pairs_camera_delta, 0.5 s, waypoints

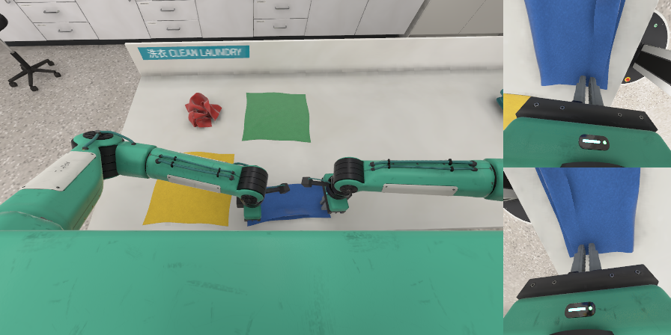R 246 126 707, 1 51 86, -2 -86 51, 8. L 1 145 696, 0 50 86, 2 86 -50, 7. Base. Head 0 60. Camera 1492, 0 -50 -87

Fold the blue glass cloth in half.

R: position x=-1 y=+3 z=+4 rotation rx=-0.4 ry=-0.3 rz=-0.2 grip=+1 | L: position x=+0 y=+3 z=+4 rotation rx=-0.8 ry=+0.1 rz=-0.1 grip=+1 | base forward=+0 left=+0 turn_left=+0.0 | head pan=+0.0 tilt=-0.1
